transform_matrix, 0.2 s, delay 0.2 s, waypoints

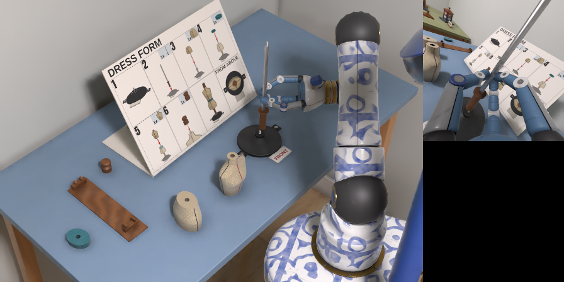R 358 -310 158, 90 43 -1, 43 -90 -1, 5, tips 0 -16 146, 6 4 146, -6 4 146. Base. Camera 7 972 1288, 26 -67 -70, -93 -36 0
matrix: 0.009 0.426 0.905 0.358 -0.004 -0.905 0.426 -0.310 1.000 -0.008 -0.006 0.158; gripper: 0.005; thumb: 0.000 -0.016 0.146; index: 0.006 0.004 0.146; middle: -0.006 0.004 0.146
base: 0.000 0.000 0.000

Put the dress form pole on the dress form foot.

matrix: 0.007 0.426 0.905 0.363 -0.002 -0.905 0.426 -0.311 1.000 -0.005 -0.006 0.149; gripper: 0.001; thumb: 0.000 -0.008 0.142; index: -0.003 -0.002 0.140; middle: 0.004 -0.002 0.139
